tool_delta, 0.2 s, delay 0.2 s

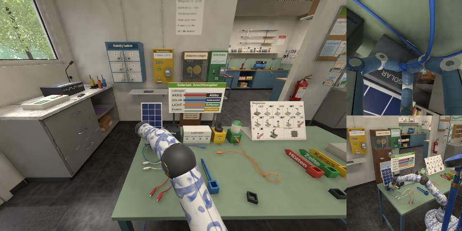R -157 525 654, 0 80 60, -99 7 -10, 8, tips 0 -16 133, 10 6 130, -2 8 131. Base. Camera 1328, 0 44 90, 100 0 0

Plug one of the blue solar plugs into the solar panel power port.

R494503504500496499492t500514491i487492492m506490491 B500500499
